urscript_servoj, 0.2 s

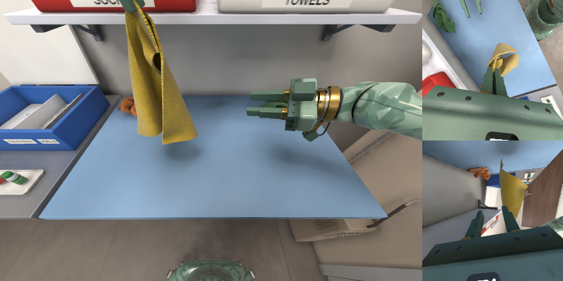R joints 94 70 -79 129 120 -22 146, 493 -104 1026, 36 90 -24, -93 32 -21, 40. L joints 155 31 -100 87 -84 113 65, 481 111 1207, 15 -25 -96, -66 69 -28, 4. Torso joints 202. Base. Head 0 50. Camera 206 0 1229, 64 0 -77, 0 -100 0
servoj([1.6470, 1.2141, -1.3741, 2.2570, 2.0996, -0.3903, 2.5475]) # right
rq_move(161) # right
servoj([2.7112, 0.5463, -1.7386, 1.5098, -1.4710, 1.9678, 1.1363]) # left
rq_move(246) # left
set_torso([0.202])
set_base([0.000, 0.000, 0.0000])
set_head([-0.0006, 0.8727])

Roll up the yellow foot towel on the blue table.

servoj([1.6461, 1.2140, -1.3742, 2.2568, 2.1000, -0.3900, 2.5467]) # right
servoj([2.7137, 0.5400, -1.7326, 1.5135, -1.4648, 1.9604, 1.4270]) # left
rq_move(255) # left
set_base([0.000, 0.000, 0.0001])
